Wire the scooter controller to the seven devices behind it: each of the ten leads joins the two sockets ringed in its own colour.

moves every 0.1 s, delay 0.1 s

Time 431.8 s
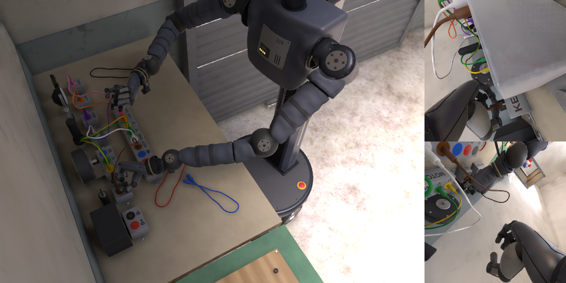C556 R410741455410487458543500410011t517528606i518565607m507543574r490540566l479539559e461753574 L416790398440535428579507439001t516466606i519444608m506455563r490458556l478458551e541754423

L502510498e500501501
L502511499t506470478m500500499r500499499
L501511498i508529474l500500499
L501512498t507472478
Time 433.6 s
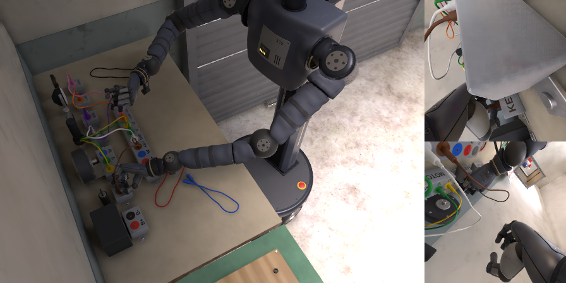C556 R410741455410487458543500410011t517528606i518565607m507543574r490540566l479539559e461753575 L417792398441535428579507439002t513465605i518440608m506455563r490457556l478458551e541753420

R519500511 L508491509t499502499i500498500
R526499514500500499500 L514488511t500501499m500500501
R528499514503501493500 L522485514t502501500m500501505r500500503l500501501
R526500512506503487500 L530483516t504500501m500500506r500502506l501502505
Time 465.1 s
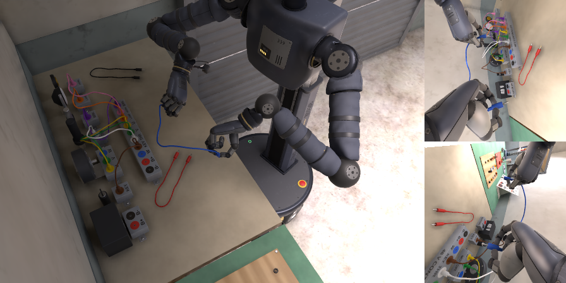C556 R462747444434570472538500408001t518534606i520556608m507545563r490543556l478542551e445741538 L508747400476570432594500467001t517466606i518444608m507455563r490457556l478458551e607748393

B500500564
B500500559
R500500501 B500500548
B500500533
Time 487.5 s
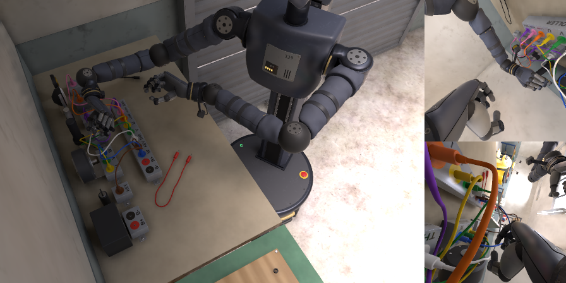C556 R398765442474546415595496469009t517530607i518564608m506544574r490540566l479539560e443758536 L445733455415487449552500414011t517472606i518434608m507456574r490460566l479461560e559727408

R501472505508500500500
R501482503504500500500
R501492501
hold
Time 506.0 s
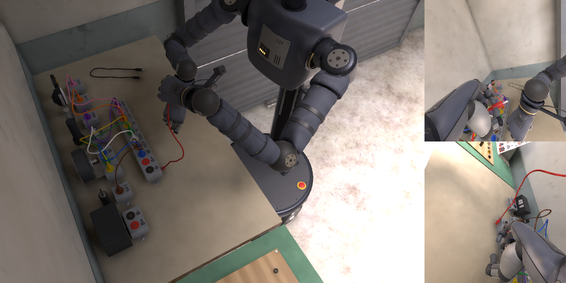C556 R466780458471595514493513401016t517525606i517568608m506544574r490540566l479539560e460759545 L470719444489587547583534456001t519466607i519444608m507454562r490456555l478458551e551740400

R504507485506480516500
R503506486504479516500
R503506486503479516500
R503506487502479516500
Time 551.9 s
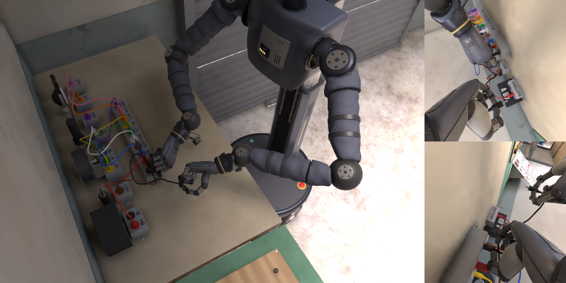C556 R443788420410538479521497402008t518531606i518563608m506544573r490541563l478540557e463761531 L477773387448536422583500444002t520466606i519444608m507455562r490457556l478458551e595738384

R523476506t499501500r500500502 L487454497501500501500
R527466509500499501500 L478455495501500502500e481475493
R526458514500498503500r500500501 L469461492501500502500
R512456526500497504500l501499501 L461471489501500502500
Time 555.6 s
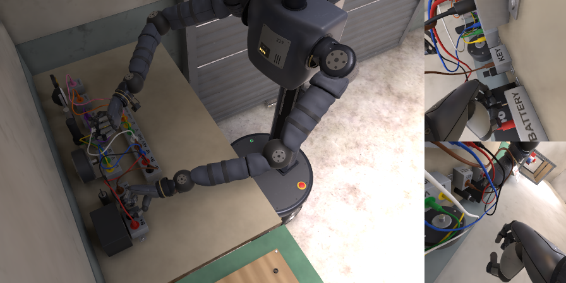C556 R398750431410512457543500410011t517528606i518565608m506543574r490540566l479539560e446737551 L428788374445535424583510445001t515466606i519444609m507455562r490457556l478458551e550753410

L502507499
hold
hold
hold
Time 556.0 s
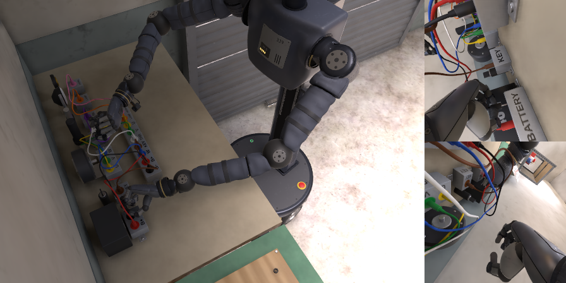C556 R399750431410512457543500410011t517528606i518565608m506543574r490540566l479539560e446737551 L429789375445535424583510445001t515466606i518444609m507455562r490457556l478458551e551754411

L501504497t505491496i502511494
L500501496
L500497497
L500494498
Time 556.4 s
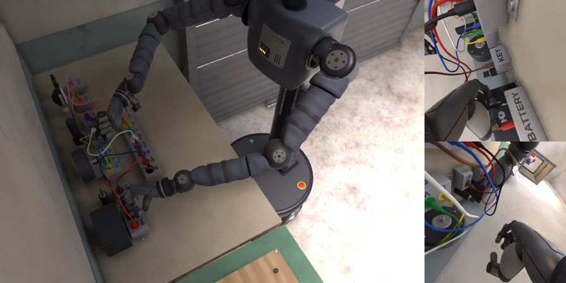C556 R399750431410512457543500410011t517528606i518565608m506543574r490540566l479539560e446737551 L429788374445536424583510445001t516466607i519444609m507455562r490457556l478458551e551752410

L500490499
L500488500
L501491500
L500493500
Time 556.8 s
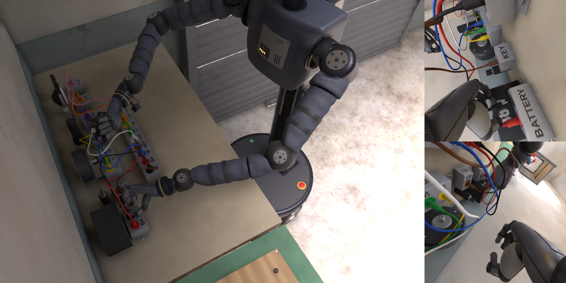C556 R398750430410512457543500410011t517528606i518565608m506543574r490540566l479539560e446737551 L429785374446536424583510445001t518466607i519445609m507455562r490457556l478458551e551750407

L500496500
hold
hold
hold
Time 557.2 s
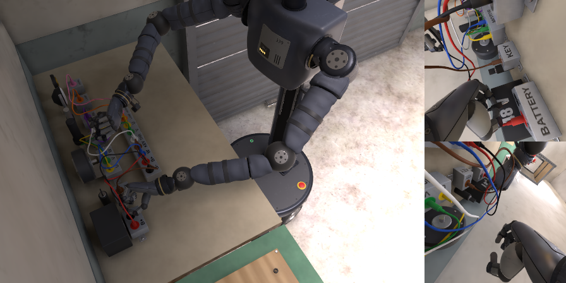C556 R398750430410512457543500410011t517528606i518565608m506543574r490540566l479539560e446737551 L429783374445536424583510445001t518466607i519445609m507455562r490457556l478458551e552749406

L500504501499501497500
L499507501498501495500
L499508501498500494500
L500509502498500494500
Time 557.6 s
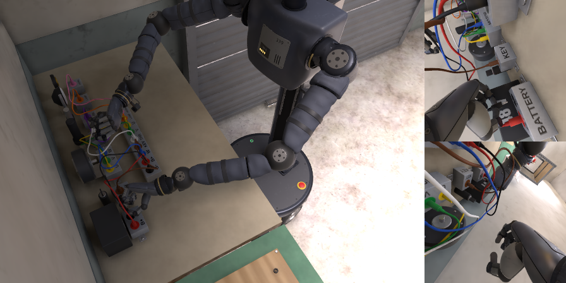C556 R398750431410512457543500410011t517528606i518565608m506543574r490540566l479539560e446737551 L428786374447537424583503444001t518466607i519445609m507455562r490457556l478458551e550746405

L500506501
L500505500500500499500
L500504500
L500504500
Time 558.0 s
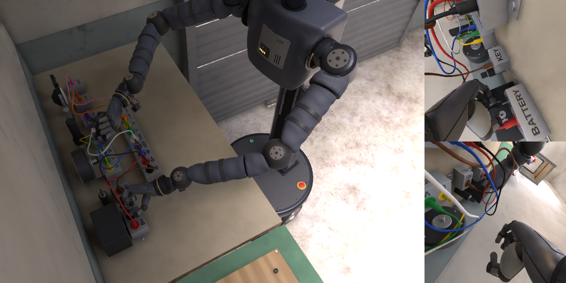C556 R398750431410512457543500410011t517528606i518565608m506543574r490540566l479539560e446737551 L428788374448538423583500444001t518466607i519445609m507455562r490457556l478458551e549745405

L500504500
L500504501
L500503500
L501504499
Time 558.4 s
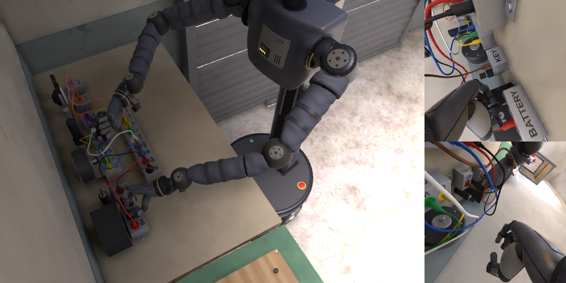C556 R399750431410512457543500410011t517528606i518565608m506543574r490540566l479539560e446737551 L428789374448538423583500444001t517466607i519445609m507455562r490457556l478458551e548746406

hold
hold
L500503499
hold
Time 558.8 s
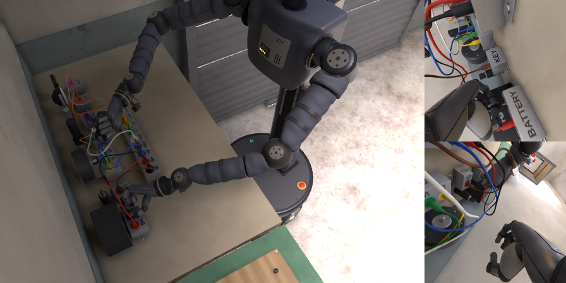C556 R399750431410512457543500410011t517528606i518565608m506543574r490540566l479539560e446737551 L429789374448538423583500444001t517466607i519445609m507455562r490457556l478458551e548746407

Lt503488493i503513492m500500501
L500504499t504478486i505521485m500501502r500500501l501501501
L500506499t506470477i508528475
L501508498t506470477
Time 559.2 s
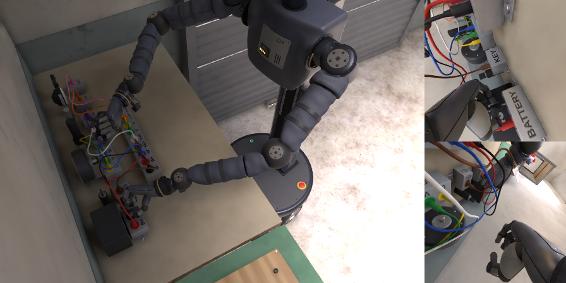C556 R399750431410512457543500410011t517528606i518565608m506543574r490540566l479539560e446737551 L428790374448538423583500444000t516466606i519445608m507456564r490458557l478459552e548747407

L502510497t507469476m500499499r500499499l500499500
L502511498t507470477i508529475l500499499
L502513498
L501516497
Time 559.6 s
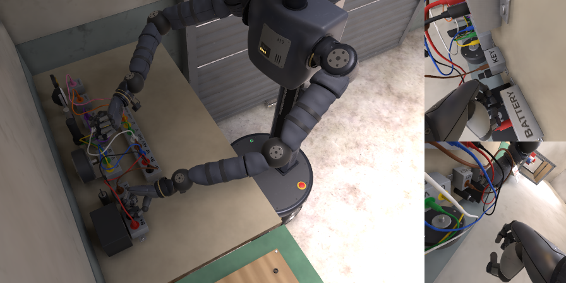C556 R399750431410512457543500410011t517528606i518565608m506543574r490540566l479539560e446737551 L429791374448537423583501444000t515464606i518444608m507455563r490457556l478458551e548748408

L501518497
L501518496
L502519495
L502517495
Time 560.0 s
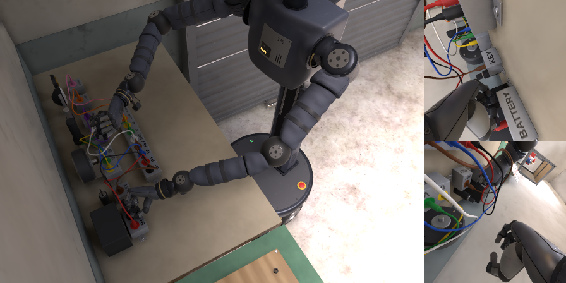C556 R399750431410512457543500410011t517528606i518565608m506543574r490540566l479539560e446737551 L429792374447537424583501444000t514463605i518444608m507455563r490457556l478458551e548749410

L501516496
hold
Lt509472479i508530474
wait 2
L499505499t505485491i504518489
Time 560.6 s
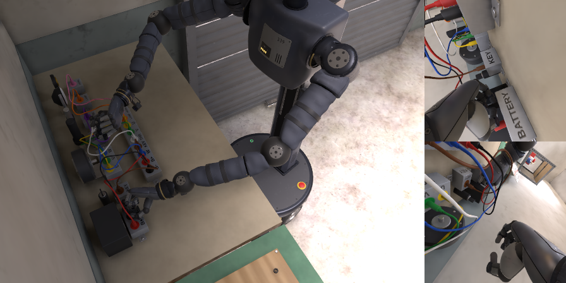C556 R399750431410512457543500410011t517528606i518565608m506543574r490540566l479539560e446737551 L429793374447537424583502444000t513463604i518443608m507455563r490457556l478458551e548750410

L498496501t500500501i500501500
L498495501t500501500i500499500
R501500500 L499495501t499502499i500498500e500494495
R508499505 L501493503t499503499i500497500
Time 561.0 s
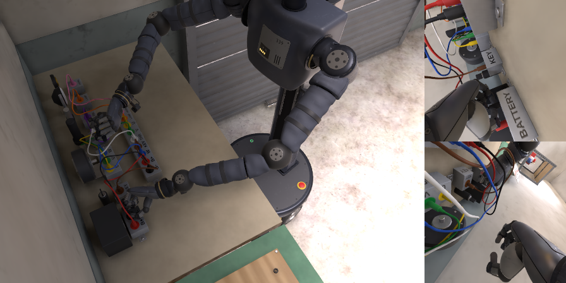C556 R399750430410512457543500410011t517528606i518565608m506543574r490540566l479539560e446737551 L429792374448538423583501444003t514466606i518441608m507455563r490457556l478458551e549748407

R516500510500501500500 L503491507t499503499
R528500516500503499500 L508488512
R538500519501507497500 L513483514t501500500i499498499m500501503r500501502l500501501
R538499518502515494500 L518476517t503500501m500501507r500500504l501503503
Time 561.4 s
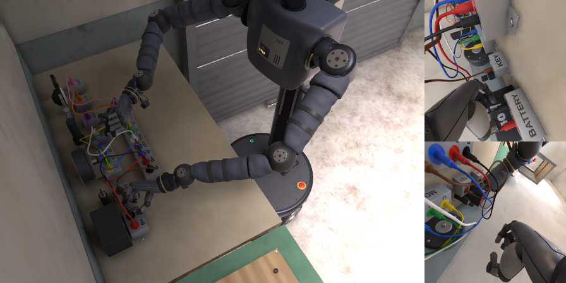C556 R410751437408515462538500407011t517528606i518565608m506543574r490540566l479539560e448739557 L432786379448538423583500444006t513468605i518439608m507455564r490457556l478458551e554745401

R534499515502522491500 L523470519500499500500i500499500m500502507r500501505l500501504
R531499514502525489500e503512475 L529467521501497499500t503500501m500500506r500501503l500501503
R530500515502525487500 L533466522502493499500t502500501m500500504r500503504l500499504
R529500518501524486500 L534473521504485498500m500500503r500502504l501501504
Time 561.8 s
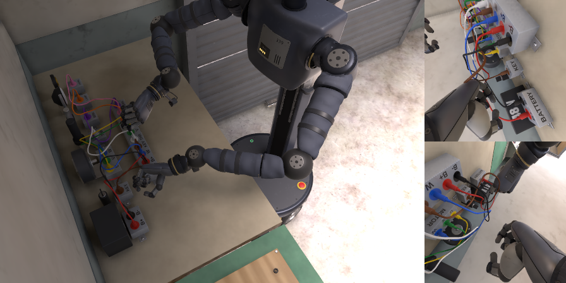C556 R422751444404528491509499400011t517528606i518565608m506543574r490540566l479539560e449743552 L443774387451539422585500447006t516468606i518438608m507456571r490458561l478460555e562741394

R528500523499523484500 L532480520507477497500l501501504
R525500529497521482500 L534483523510475496500r500500502e491502505
R523501535496519480500 L538483525512478495500m500500501r500500502
R519501544495514478500 L544482526514490495500
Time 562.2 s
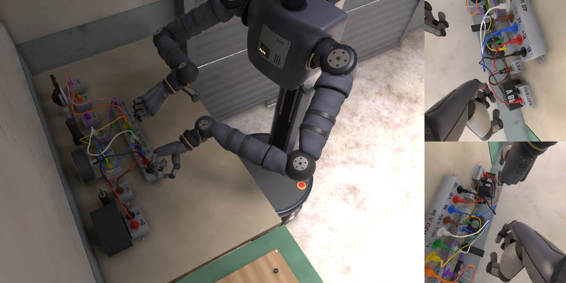C556 R436752459419555522473499404011t517528606i518565608m506543574r490540566l479539560e453750542 L462764398482553417598500479006t517468606i518438608m507457574r490460566l479461559e563741393

R514502551493507476500 L547482528516503496500
R508503556493498476500e503492568 L544483525514513496500
R504503558494491477500 L537486522511521496500t500503500i499497500
R501502552496487481500 L531488519509525496500
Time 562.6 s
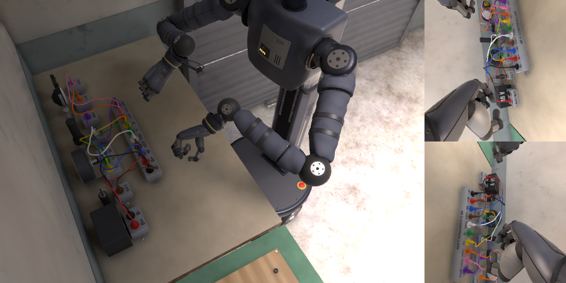C556 R441754483444581515474500403011t517528606i518565608m506543574r490540566l479539560e455746570 L481758410473570433593500462007t517469606i518437608m507457574r490460566l479461560e579739386

R501501543497486486500 L527489517508525496500
R502500530498489490500 L522491512506520497500
R501500518499493494500 L515493507504513498500
R499500508499496497500 L506497503502507499500
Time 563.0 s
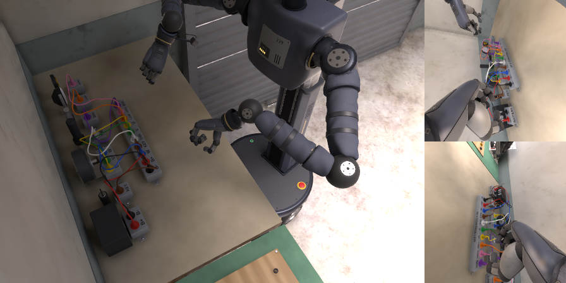C556 R442755497455589504491500400011t517528606i518565608m506543574r490540566l479539560e461726597 L490754417459576450577500437010t517471606i517435608m507457574r490460566l479461560e593732382

L500500500
R499501501
hold
hold
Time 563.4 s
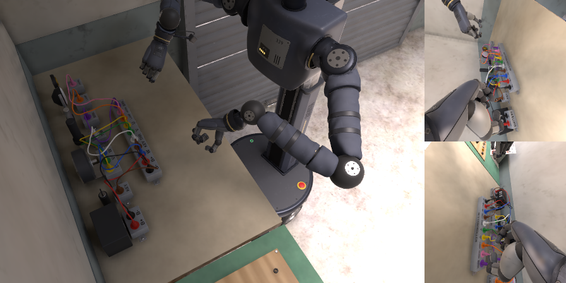C556 R442755498456590503492499400011t517528606i518565608m506543574r490540566l479539560e462723599 L490754417458576451576500435010t517471606i517435608m507457574r490460566l479461560e593731382

hold
hold
hold
hold
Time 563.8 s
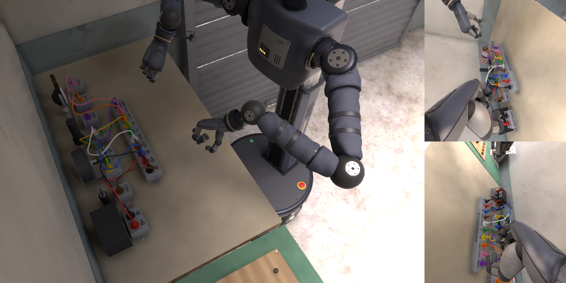C556 R442755498456590503492499400011t517528606i518565608m506543574r490540566l479539560e462723599 L490754417458576451576500435010t517471606i517435608m507457574r490460566l479461560e593731382

hold
hold
hold
hold
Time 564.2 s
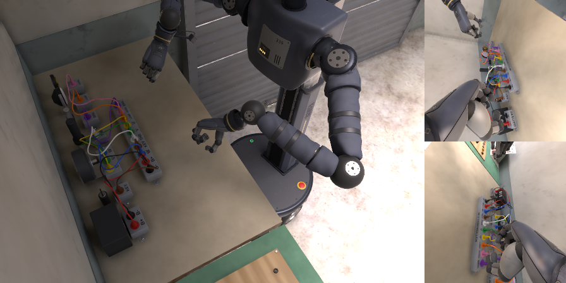C556 R442755498456590503492499400011t517528606i518565608m506543574r490540566l479539560e462723599 L490754417458576451576500435010t517471606i517435608m507457574r490460566l479461560e593731382

hold
hold
hold
hold
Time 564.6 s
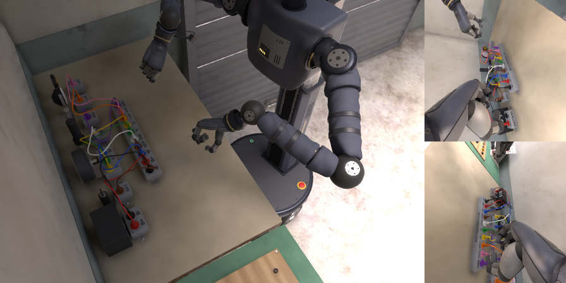C556 R442755498456590503492499400011t517528606i518565608m506543574r490540566l479539560e462723599 L490754417458576451576500435010t517471606i517435608m507457574r490460566l479461560e593731382

done
